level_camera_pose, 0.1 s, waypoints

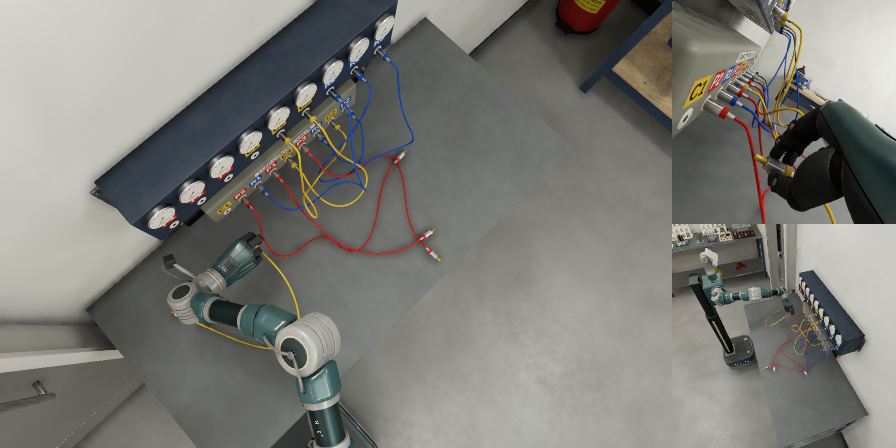R -210 1150 216, 32 83 45, 64 -54 55, 10, tips 15 33 123, 24 57 125, 6 58 124, -10 42 56, -22 42 51. Base. Camera 1322, 0 97 22, 100 0 0
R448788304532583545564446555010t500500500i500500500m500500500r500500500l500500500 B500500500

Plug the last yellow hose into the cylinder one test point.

R447788305532583545564446554000t503526489i498488495m499490495l501499500
